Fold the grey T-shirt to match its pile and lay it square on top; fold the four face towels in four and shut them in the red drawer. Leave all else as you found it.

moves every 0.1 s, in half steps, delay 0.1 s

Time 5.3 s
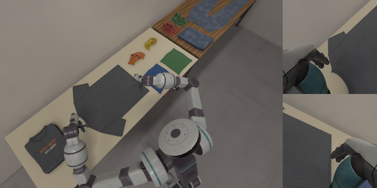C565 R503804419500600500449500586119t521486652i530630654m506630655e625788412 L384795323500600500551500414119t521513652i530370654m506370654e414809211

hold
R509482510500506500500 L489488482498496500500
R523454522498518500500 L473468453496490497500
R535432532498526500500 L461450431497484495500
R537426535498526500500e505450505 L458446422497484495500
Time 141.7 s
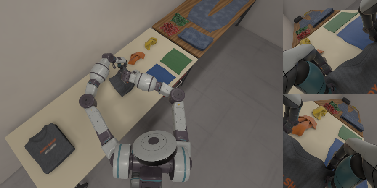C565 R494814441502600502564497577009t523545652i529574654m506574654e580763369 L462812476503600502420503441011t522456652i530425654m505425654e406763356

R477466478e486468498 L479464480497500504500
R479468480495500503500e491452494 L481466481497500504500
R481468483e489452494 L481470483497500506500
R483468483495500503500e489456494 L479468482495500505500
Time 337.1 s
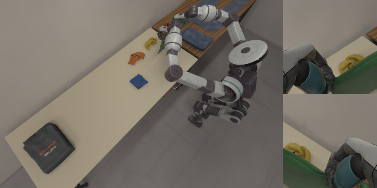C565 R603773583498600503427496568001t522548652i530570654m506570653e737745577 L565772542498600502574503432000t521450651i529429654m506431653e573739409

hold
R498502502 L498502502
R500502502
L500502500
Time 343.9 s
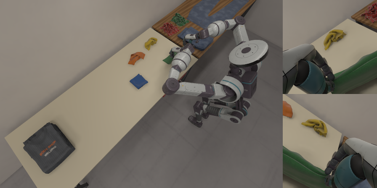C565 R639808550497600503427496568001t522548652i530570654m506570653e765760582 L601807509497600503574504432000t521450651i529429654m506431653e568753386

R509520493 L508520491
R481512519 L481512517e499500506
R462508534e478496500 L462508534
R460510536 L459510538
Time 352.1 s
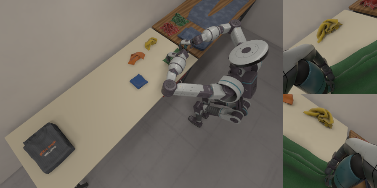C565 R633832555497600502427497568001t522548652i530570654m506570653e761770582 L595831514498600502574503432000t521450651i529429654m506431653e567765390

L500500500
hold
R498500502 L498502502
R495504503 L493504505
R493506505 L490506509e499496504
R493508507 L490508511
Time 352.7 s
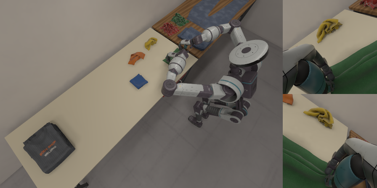C565 R633832556497600502427497568001t522548652i530570654m506570653e761770582 L594831515498600502574503432000t521450651i529429654m506431653e567766390

R492510509 L490510511
R492512509 L490510509
R495514505e494502499 L493512505
R498514502e498500500 L498514502
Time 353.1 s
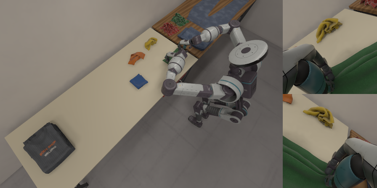C565 R631834557498600502427497568001t522548652i530570654m506570653e760772582 L592833517498600502574503432000t521450651i529429654m506431653e567766391

R500514500e500502500 L500516500
R502516498 L503518496
R505518497 L505516497
R505518497 L505516497
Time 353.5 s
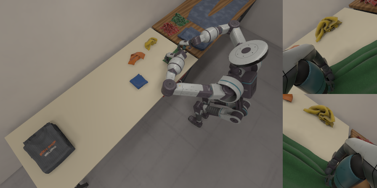C565 R631837557497600502427497568001t522548652i530569653m506570653e759772582 L592836517497600502574503432000t522450651i529429654m506431653e567768392

R502518498 L502514498
Rt501507498
hold
hold
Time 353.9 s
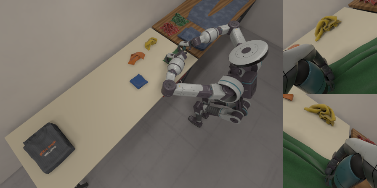C565 R631838557497600502427496568000t522549652i530569653m506570653e760773582 L593837516497600503574504432000t521449651i529429654m506431653e567769391

R500508502 L498508502
R497508504t501504499i500497500m500499500 L495508503t501498499i500504499m500499500
R495508507t500498501i500502501m500503501 L493510505t500504501i500499500m500496501
R492508509t500494501i500504501m500504501 L493510507t500507502i501497501m500495502
R493510507t500490501i500509501m500508501 L492508509t500511502i501492501m500491502
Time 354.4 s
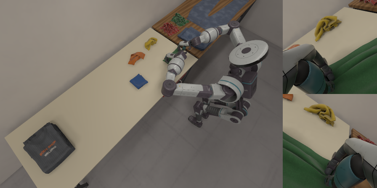C565 R631838557497600502427496568002t522547652i530569654m506571654e760773582 L592837517497600503574504432001t521451651i529430653m506430653e567769392

R493508507t500494501i500505501m500503501 L493508507t500509502i501494502m500494502
R495508507t500492501i500507501m500505501 L493508505t500512502i500490502m500492501
R495506507t500492501m500504501 L493508505
R495508505t500489501i499510501m500509501 L493510505t500513501i500488501m500491500
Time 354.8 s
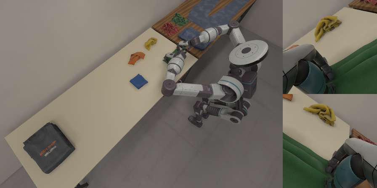C565 R630839558497600502427497568014t521541653i530576654m506576654e759773582 L591837518497600503573504432014t521458653i530425654m506423654e567769392

R495508505t500492501i499506500m500505500 L493510505t500510501i500492501m500495501
R495508505t500489501i499508500m500507500 L493510505t501512501i500490501m500493501
R495506505i500506500m500506500 Lt501512501i500491501
R495508505t500487500i500509500m500509500 L495510503t501515500i500487500m500491500
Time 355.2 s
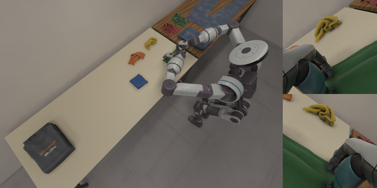C565 R629839559497600502427497568026t521536653i529583654m506582654e758774582 L590837519497600503573504432027t521465653i530419654m506417654e567769393

R495508505t500488501 L495510505t500513501i500489500m500494500
R495508505t501485501i501508500m500509501 L495508505t500516501i500486500m500491500e501496506
R495506505t501486501m500505501 L495508505t500517501i500485501m500491501
R497506506t501486500i501502500m500501500 L495508505t500519501i500483501m500490501
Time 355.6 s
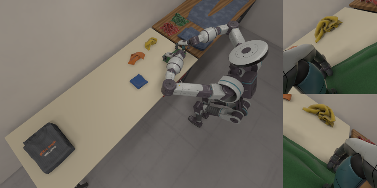C565 R628839560498600502427497568046t521526653i530592654m506592655e758774582 L589837519497600503573504432040t522471652i530412653m506410654e567769393

R497508504t500487500m500501500 L495510503t500518501i500487501m500492501
R495508503 L495510503t500516500i500493500m500492500
R495506503t500497500m500499500 L495510503t500496500i500502500m500501500
Rt500508500i499498500m500497499 Lt500485499i500509500m500506499
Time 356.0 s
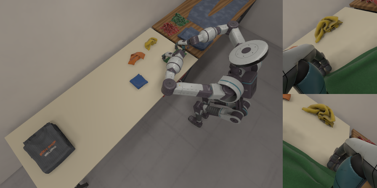C565 R627839561498600502427497568057t522516653i530593654m506593655e757774582 L589837520498600502574503432067t521486653i530397654m506400654e567768394

Rt500515499i499495499m500496499 Lt501478498i500512499m500509499
Rt500503500i500501500m500501500
Rt500501501 Lt501490499i500504500
R498506502t500501501i500500501m500500501 Li500502500m500502500
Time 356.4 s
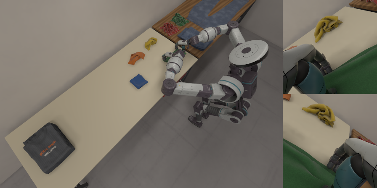C565 R627839561498600502427497568047t521524652i530591654m506591654e757774582 L589838520498600502574503432038t522467651i530409653m506409653e567768394

Rt500505500i500495500m500497500 Lt500500501i500500501
L498504500t500502501
R498498502m500497500 L498498500
R497488504t500502500m500498500e500488500 L498490500t500503501m500501501
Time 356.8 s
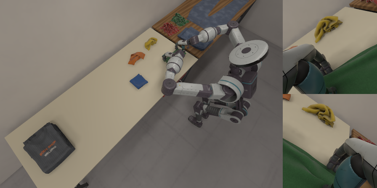C565 R627839561498600502427497568042t521526653i530588654m506590654e757774582 L588837520498600502574503432036t522466652i530409654m506410653e567768394

R497482504e500484500 L500482500i500499500
R498476502m500499500 L500476500t500503501
R498476500 L500476500
R500470500t500498500i500503500m500503500 L500472500t500508501m500497500
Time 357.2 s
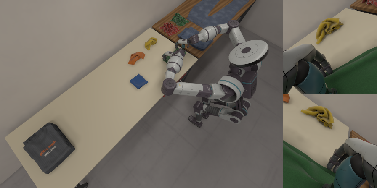C565 R627835561498600502427497568040t521527653i530587654m506588654e757771582 L588834520498600502574503432039t522469653i530408655m506411654e567767393

R503450496t500495500i500506500m500506500 L505450497t500508500i500499500m500495500e501472496
R507422493 L507422493m500496500e501458492
R512404490e506454499 L512406490e504452490
R514402488498500498500e507452497 L514404488496500497500t500501500e501454492
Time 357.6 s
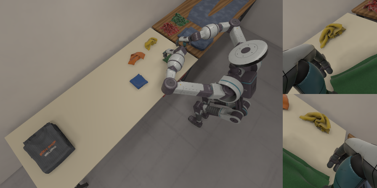C565 R627823561497600502427496568049t521523653i530593654m506593654e758767582 L589822520497600503574504432049t521477653i530407655m506407655e567762392

R514406486497500495500e503454496 L514406488e503452494
R514416486495500495500e501460496 L512414488495500495500e503456494
R510446489 L510446491e505470497
L505480497
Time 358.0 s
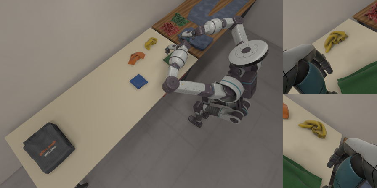C565 R630805558499600500427499568050t521523653i530593654m506594654e759758582 L592803517500600501574501432050t521478653i530407655m506407655e568752391

R500500500
L498502502
hold
hold
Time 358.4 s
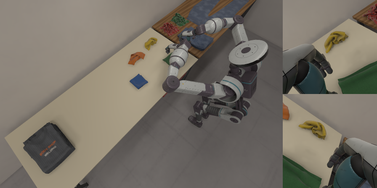C565 R631804558500600500427500568050t521523653i530593654m506594654e759757581 L592803517500600500574500432050t521478653i530407655m506407655e568751391

R502498498 L502498498
L502498498
hold
hold
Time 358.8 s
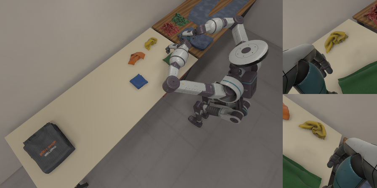C565 R631803558500600500427500568050t521523653i530593654m506594654e759757581 L593802516500600500574500432050t521478653i530407655m506407655e568751390

hold
R470500521 L468500521
R440502543502500500500 L438502540502500502500
R422506556e445502499 L420508552e503506521
R422510554502500502500e448500497 L420512552e502506523
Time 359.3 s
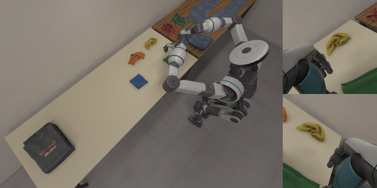C565 R624803563500600501427499568050t521522653i530593654m506594654e755757581 L585802521499600500573501432050t521478653i530407655m506407655e568752392

R424508552e448502495 L423508550504500503500e500508526
R427510551503500505500e446508495 L425508548e502510527
R426512553e444510493 L423512548e501510531
R424516552e444512493 L421516550504500503500e503516531
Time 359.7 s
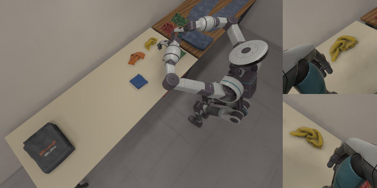C565 R608805574499600501427498568050t521522653i530593654m506594654e743758581 L570804531499600501573501432050t521478653i530407655m506407655e569753398

R425520550e443512490 L421522550e503520533
R427526551502500502500e441514488 L421526548e504518537
R429530549e441516486 L425530546502500502500e505516541
R431538547e442520484 L428538545
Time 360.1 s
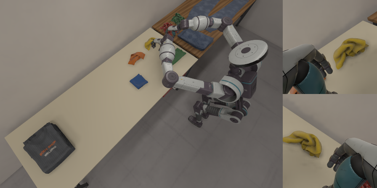C565 R593810584499600501427498568050t521522653i530593654m506594654e731760578 L553808541499600502573502432050t521478653i530407655m506407655e569756405

R432544545e442524482 L430544543
R436544542e442526482 L435542540
R459530526e467518488 L460530524
R484512510 L484512510
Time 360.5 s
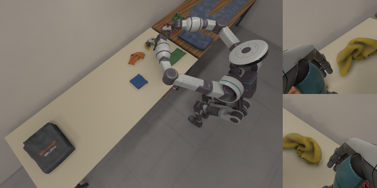C565 R580818593499600501427498568050t521522653i530593654m506594654e718764575 L540817550499600501573502432050t521477653i530407655m506407655e571760415

hold
R503496496502500502500
hold
R498504502
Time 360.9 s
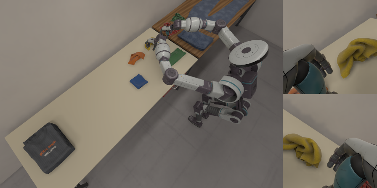C565 R579818593498600502427497568050t521522653i530593654m506594654e716765574 L540817550498600502573503432050t521477653i530407655m506407655e571761416

R498506502 L496506501
R498504502 L498504502
R498502502
L500502500
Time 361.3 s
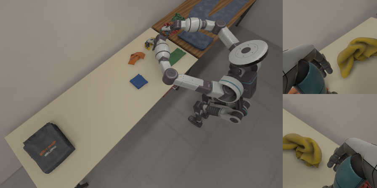C565 R579819594498600502427497568050t521522653i530593654m506594654e716765574 L539818550498600502573503432050t521477653i530407655m506407655e571762416

hold
hold
L498506522500490502500t500499500i500501500m500501500
L497512544502480502500t500498500
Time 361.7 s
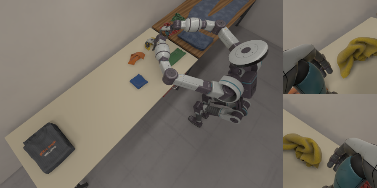C565 R579819594498600502427497568050t521522653i530593654m506594654e716765574 L539818551498600502574503433050t521477653i530407655m506407655e571762416

L497522556502476502500t500494500i500504500m500502500
L495528552501474504500t500498500i500503500m500503500
L494534546501474504500t500496500i500504500m500505500
L494538537501478504500i500502500m500501500
